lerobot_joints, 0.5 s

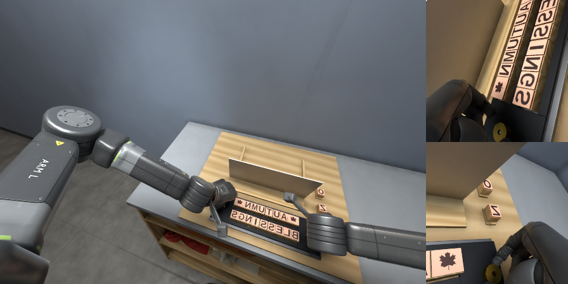R joints 63 59 -100 133 28 -101 133, 321 -281 904, 1 1 -100, 62 -79 0, 11, tips 15 28 124, 16 65 125, 7 45 65, -10 41 58, -21 41 52. L joints 89 24 -123 117 27 -50 68, 386 14 905, 16 14 -98, -62 79 1, 9, tips 16 -30 124, 15 -65 125, 6 -43 65, -10 -40 58, -21 -41 52. Torso joints 390. Base. Head 7 42. Camera 74 9 1488, 73 9 -67, 12 -99 0
{"right_j1.pos": 62.7, "right_j2.pos": 58.7, "right_j3.pos": -100.4, "right_j4.pos": 133.1, "right_j5.pos": 28.0, "right_j6.pos": -101.3, "right_j7.pos": 132.7, "right_grip.pos": 12, "right_thumb_x.pos": 14.9, "right_thumb_y.pos": 28.4, "right_thumb_z.pos": 124.1, "right_index_x.pos": 15.5, "right_index_y.pos": 64.7, "right_index_z.pos": 124.8, "right_middle_x.pos": 6.9, "right_middle_y.pos": 44.6, "right_middle_z.pos": 64.5, "right_ring_x.pos": -10.2, "right_ring_y.pos": 41.4, "right_ring_z.pos": 57.7, "right_little_x.pos": -21.4, "right_little_y.pos": 41.2, "right_little_z.pos": 52.0, "left_j1.pos": 88.6, "left_j2.pos": 23.8, "left_j3.pos": -123.2, "left_j4.pos": 116.5, "left_j5.pos": 26.8, "left_j6.pos": -50.5, "left_j7.pos": 68.4, "left_grip.pos": 10, "left_thumb_x.pos": 16.0, "left_thumb_y.pos": -29.5, "left_thumb_z.pos": 124.1, "left_index_x.pos": 15.2, "left_index_y.pos": -64.7, "left_index_z.pos": 125.2, "left_middle_x.pos": 6.4, "left_middle_y.pos": -43.3, "left_middle_z.pos": 65.2, "left_ring_x.pos": -9.7, "left_ring_y.pos": -40.4, "left_ring_z.pos": 58.1, "left_little_x.pos": -21.4, "left_little_y.pos": -40.6, "left_little_z.pos": 52.5, "t1.pos": 389.7, "forward.pos": 0.0, "left.pos": 0.0, "turn_left.pos": 0.0, "pan.pos": 6.9, "tilt.pos": 42.3}

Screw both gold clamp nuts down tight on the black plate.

{"right_j1.pos": 65.1, "right_j2.pos": 53.4, "right_j3.pos": -100.8, "right_j4.pos": 128.8, "right_j5.pos": 38.6, "right_j6.pos": -108.2, "right_j7.pos": 147.4, "right_grip.pos": 12, "right_thumb_x.pos": 15.0, "right_thumb_y.pos": 27.8, "right_thumb_z.pos": 124.3, "right_index_x.pos": 15.6, "right_index_y.pos": 65.9, "right_index_z.pos": 125.1, "right_middle_x.pos": 6.9, "right_middle_y.pos": 44.8, "right_middle_z.pos": 64.6, "right_ring_x.pos": -9.8, "right_ring_y.pos": 41.9, "right_ring_z.pos": 57.6, "right_little_x.pos": -21.6, "right_little_y.pos": 41.0, "right_little_z.pos": 51.3, "left_j1.pos": 89.2, "left_j2.pos": 27.4, "left_j3.pos": -123.6, "left_j4.pos": 114.4, "left_j5.pos": 31.0, "left_j6.pos": -36.3, "left_j7.pos": 50.4, "left_grip.pos": 11, "left_thumb_x.pos": 15.7, "left_thumb_y.pos": -28.2, "left_thumb_z.pos": 124.5, "left_index_x.pos": 15.2, "left_index_y.pos": -65.8, "left_index_z.pos": 125.2, "left_middle_x.pos": 6.4, "left_middle_y.pos": -43.7, "left_middle_z.pos": 65.0, "left_ring_x.pos": -9.7, "left_ring_y.pos": -41.0, "left_ring_z.pos": 57.9, "left_little_x.pos": -21.2, "left_little_y.pos": -40.9, "left_little_z.pos": 51.8, "t1.pos": 391.0, "forward.pos": 0.0, "left.pos": 0.0, "turn_left.pos": 0.0, "pan.pos": 6.9, "tilt.pos": 42.3}
